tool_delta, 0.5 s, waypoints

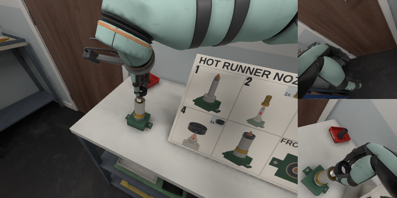R -11 209 280, 0 100 0, 29 0 96, 30, tips 12 18 105, 18 61 105, 4 61 105. L -426 172 222, 0 100 0, 23 0 -97, 51, tips 13 -7 105, 18 -71 106, 3 -71 105. Base. Head -14 24. Camera 373, 5 66 75, 100 -8 0

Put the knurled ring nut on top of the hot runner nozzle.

R502499512500497500485t503527492i499483495m500492498 L500501499500500500499t500500500i500500500m500500500 E500500
